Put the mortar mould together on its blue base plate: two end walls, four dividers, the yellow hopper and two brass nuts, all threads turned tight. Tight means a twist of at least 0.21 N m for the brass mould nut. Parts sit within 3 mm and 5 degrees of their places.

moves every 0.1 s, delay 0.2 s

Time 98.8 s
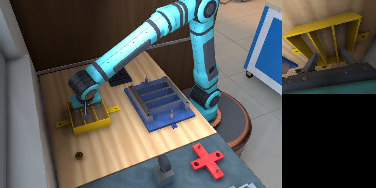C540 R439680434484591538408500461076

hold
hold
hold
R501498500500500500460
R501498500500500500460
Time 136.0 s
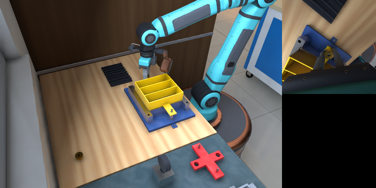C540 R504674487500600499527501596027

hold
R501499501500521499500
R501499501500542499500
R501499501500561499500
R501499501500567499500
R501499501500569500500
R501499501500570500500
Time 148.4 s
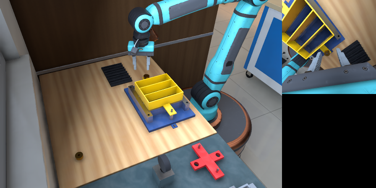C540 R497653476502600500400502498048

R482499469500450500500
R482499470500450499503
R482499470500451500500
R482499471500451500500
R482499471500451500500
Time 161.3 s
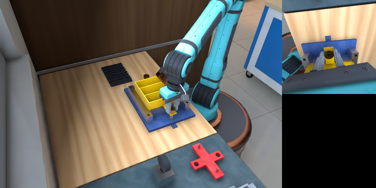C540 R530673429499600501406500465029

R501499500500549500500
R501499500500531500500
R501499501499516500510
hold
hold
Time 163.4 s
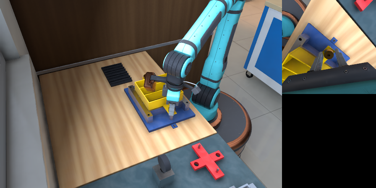C540 R530673429500600500491500400039

R501499501500429500500
R500499501500428500500
R501499501500428500500
R501499501499429500500
R501499501499429500500
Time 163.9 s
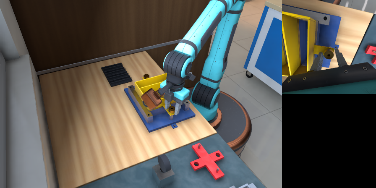C540 R530673429500600500581500442039

R500499501499429500500
R500499500500429500500
R500499500500429500500
R501499500500429500500
R501499501500428500500
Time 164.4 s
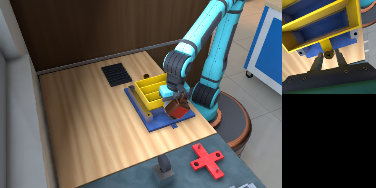C540 R530673429500600500587500549039

R501499501500430500500
R500499501500441500500
R500499501500455500500
R500499501500474500500
R500499500501488500461
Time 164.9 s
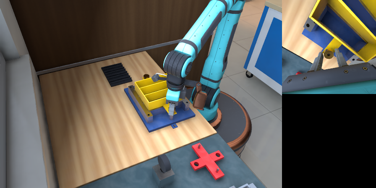C540 R531673429500600500518500598039

hold
R501499500
R501499501500500500500
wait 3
R501499501500520500500
R501499501500540500500
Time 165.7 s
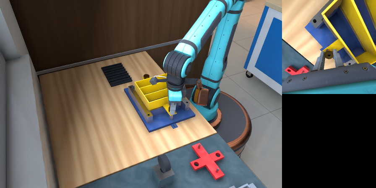C540 R530673429500600500502500600027

R501499501500558500500
R501499501499566500500
R501499501499570500500
R501499501500572500500
R501499501500572500500
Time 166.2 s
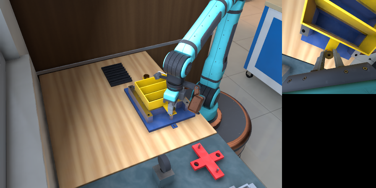C540 R530673429500600500562500579027

R501499501500572500500
R501499501500572500500
R501499501500572500500
R501499501500572500500
R501499501500572500500
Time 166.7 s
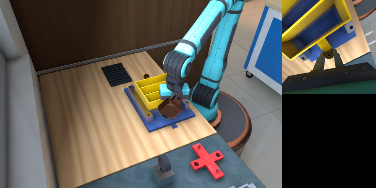C540 R530673429500600500599500487027

R501499501500572500500
R501499501500572500500
R501499501500572500500
R501499501500572500500
R501499501500572500500
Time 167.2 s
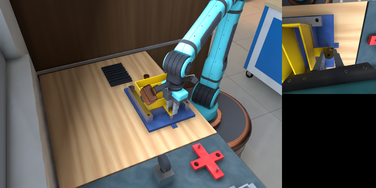C540 R530673429500600500548500413027

R501499501500572500500
R501499501500572500500
R501499501500572500500
R501499501500572500500
R501499500500571500500
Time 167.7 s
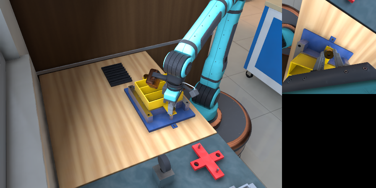C540 R530674429500600500440500420027

R501499500500571500500
R501499500500569500500
R501499500500559500500
R501499500500545500500
R501499500500527500500
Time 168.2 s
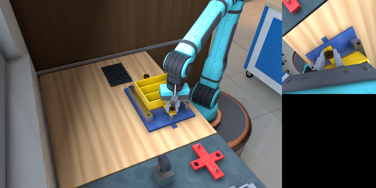C540 R530674429500600500400500500027

R501499501500513500512
hold
hold
hold
hold
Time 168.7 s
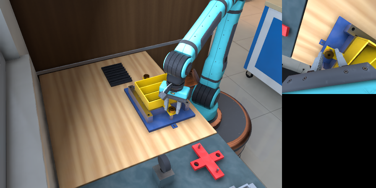C540 R530674429500600501409500540039

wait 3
R500499501
hold
hold
R500499500500479500500
R500499500500457500500
R500499501500439500500
R501499501500433500500
R501499501500431500500
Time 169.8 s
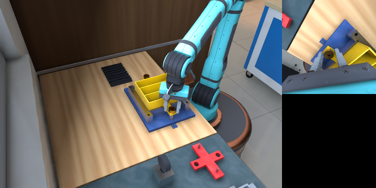C540 R530674429500600501401500513039

R501499500500431500500
R500499500500430500500
R501499501499430500500
R501499501499430501500
R501499501499430501500
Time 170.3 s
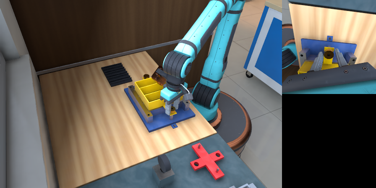C540 R530674429500600500444501417039

R500499501500430501500
R500499500500430500500
R500499500500431500500
R501499501499431500500
R501499501499430500500
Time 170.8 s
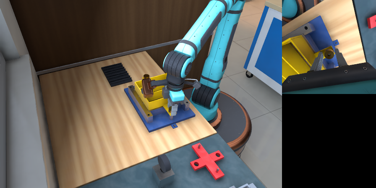C540 R530674429500600500541500409039

R501499501499430500500
R500499501500430500500
R500499501500430500500
R501499501500430500500
R501499501500430500500
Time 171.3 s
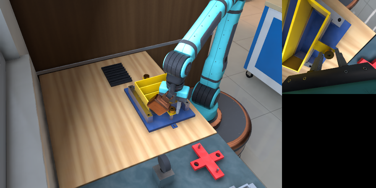C540 R530674429500600500597500476039

R501499501500431500500
R500499500500431500500
R500499500500430499500
R500499500500430499500
R500499501500430499500
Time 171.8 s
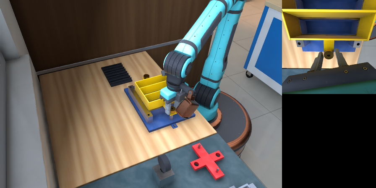C540 R530674429500600500564500577039

R501499501500431500500
R501499501500440500500
R501499501500451500500
R500499501500469500500
R500499501500484500461
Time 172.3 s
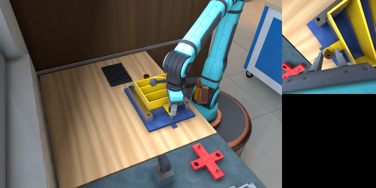C540 R530674429500600500477500597039

hold
hold
hold
hold
hold
R500499501500521500500
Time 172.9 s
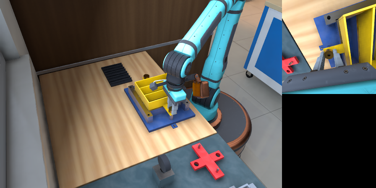C540 R530674429500600500463500593027

R500499501500543500500
R500499501500561500500
R500499501500568500500
R500499501500570500500
R500499501500571500500
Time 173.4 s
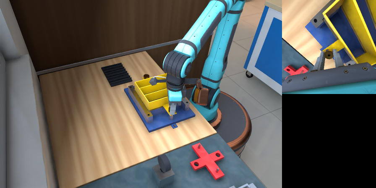C540 R530674429500600500509500600027

R500499501500571500500
R500499501500571500500
R500499501500571500500
R500499501500570500500
R500499501500570500500
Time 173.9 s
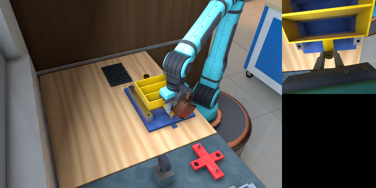C540 R530674429500600500594500535027

R500499501500571500500
R500499501500571500500
R500499501500570500500
R500499501500570500500
R500499501500570500500
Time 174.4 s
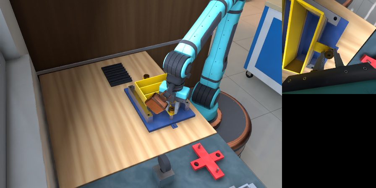C540 R530674429500600500585500447027

R500499501500570500500
R500499501500570500500
R500499501500570500500
R500499501500570500500
R500499501500570500500
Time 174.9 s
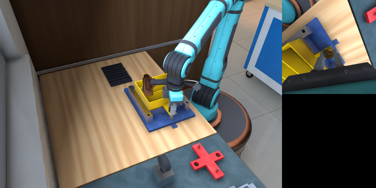C540 R530674429500600500499500400027

R500499501500570500500
R500499501500570500500
R500499501500570500500
R500499501500570500500
R500499501500569500500
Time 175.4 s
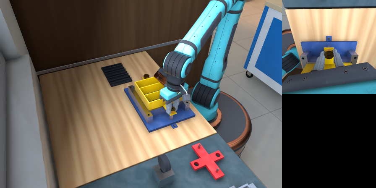C540 R530674429500600500415500448027

R500499501500560500500
R500499501500549500500
R500499501500531500500
R500499501500516500512
hold
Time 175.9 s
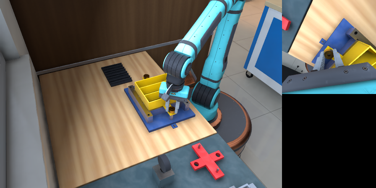C540 R530674429500600500405500532027

hold
R501499501
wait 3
R500499501500479500500
R500499501500458500500
R500499501500440500500
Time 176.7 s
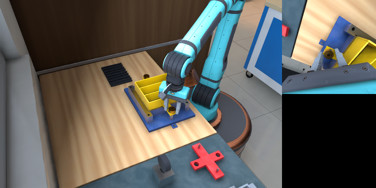C540 R530674429500600500408500540039

R501499500500433500500
R501499500500431501500
R501499500500430501500
R501499501500430501500
R501499501500430500500
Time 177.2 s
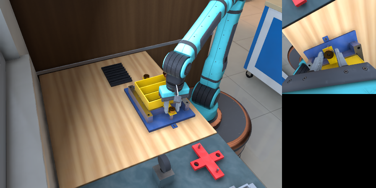C540 R530674429500600500406500465039

R500499501500430500500
R500499501500430500500
R500499501499430500500
R501499501499430500500
R501499500499431500500
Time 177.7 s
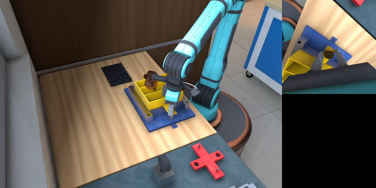C540 R530674429500600500480500402039

R501499500500431500500
R501499500500430500500
R500499501500430500500
R500499501499430500500
R500499501499430500500
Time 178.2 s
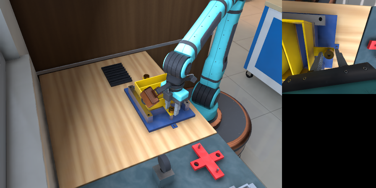C540 R530674429500600500579500439039

R501499501499430500500
R501499501500430500500
R501499501500431500500
R500499500500431500500
R500499500500430500500
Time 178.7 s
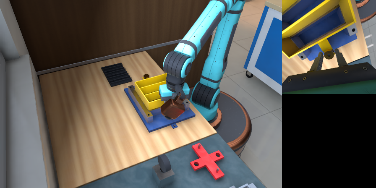C540 R530674429500600500597500526039

R500499501500430500500
R501499501500430500500
R501499501500431499500
R501499500500440500500
R500499500501451500500
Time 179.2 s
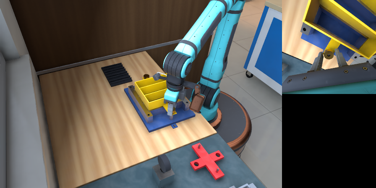C540 R530674429500600500519500598039

R500499501501469500500
R500499501501484500461
hold
R501499501500499500500
hold
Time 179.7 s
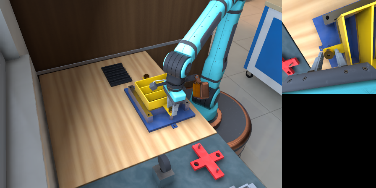C540 R530674429500600501464500593028

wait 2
R501499501500521500500
R501499501500543500500
R501499501500561500500
R501499501500568500500
R501499501500570500500
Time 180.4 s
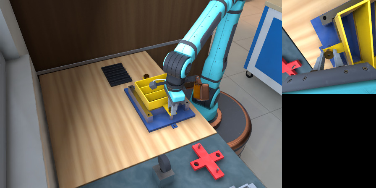C540 R530674429500600500482500598027

R501499501500570500500
R501499501500570500500
R501499501500570500500
R501499501500570500500
R500499501500570500500
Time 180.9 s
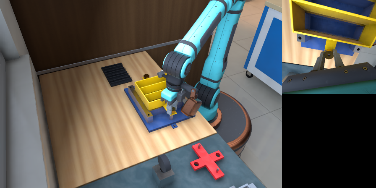C540 R530674429500600500572500569027

R500499501500570500500
R500499501500570500500
R500499501500570500500
R500499501500570500500
R500499501500570500500
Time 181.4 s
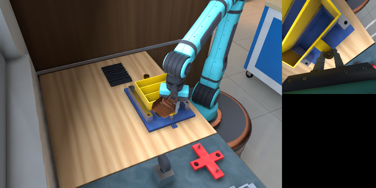C540 R530674429500600500597500475027

R500499501500570500500
R500499501500570500500
R500499501500570500500
R500499501500570500500
R500499501500570500500
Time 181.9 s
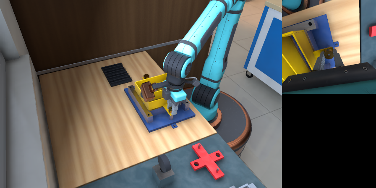C540 R530674429500600500529500404027

R500499501500570500500
R500499501500570500500
R500499501500570500500
R500499501500570500500
R500499501500570500500
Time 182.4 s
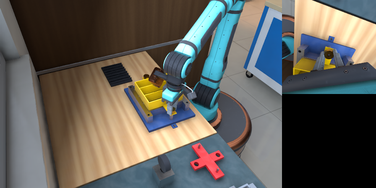C540 R530674429500600500434500425027

R500499501500569500500
R500499501500560500500
R500499501500549500500
R500499501500531500500
R500499501500516500512
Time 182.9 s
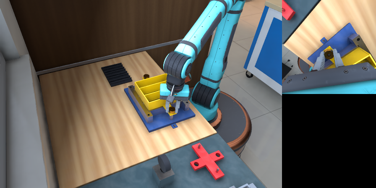C540 R530674429500600500402500521027

hold
hold
R501499501
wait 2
R501499501500480500500
R501499501500460500500
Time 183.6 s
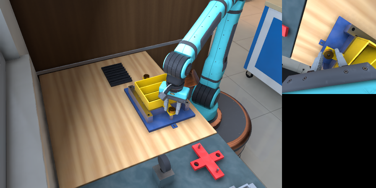C540 R530674429500600501408500540039

R500499501500442500500
R500499501500435500500
R500499500500432500500
R501499500500431500500
R501499500500431500500
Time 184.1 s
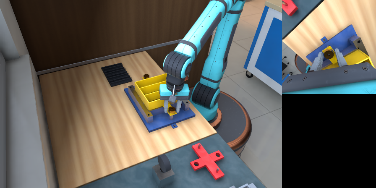C540 R530674429500600500403500477039

R501499501500431500500
R501499501499431501500
R500499501499431501500
R500498501499431501500
R500499500500431500500
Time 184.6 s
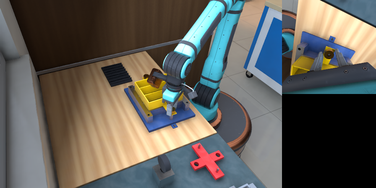C540 R530674429500600500458500409039

R501499500500431500500
R501499500500431500500
R501499501499431500500
R501499501499431500500
R500499501499431500500
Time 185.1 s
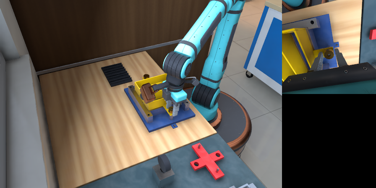C540 R530674429500600500562500422039

R500499501500431500500
R500499501500434500500
R501499501500445500500
R501499501500459500500
R501499501500477500500
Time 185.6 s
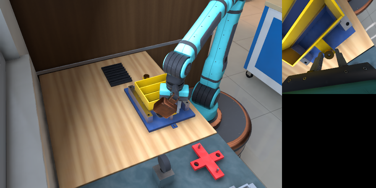C540 R530674429500600500600500509039

R500499500500490500461
hold
hold
hold
hold
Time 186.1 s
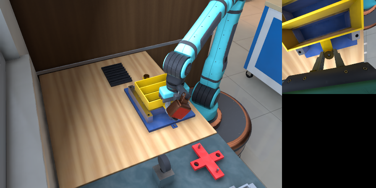C540 R530674429500600500593500536028

hold
R501499501499519500500
R501499501499539500500
R501499501500557500500
R501499501500565500500
R500499501500568500500
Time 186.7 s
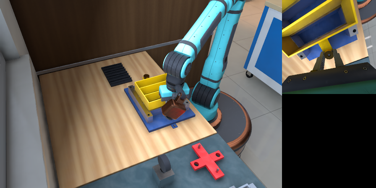C540 R530674429500600500600500502028

R500499501500570500500
R500499501500570500500
R500499501500570500500
R500499501500570500500
R500499501500570500500
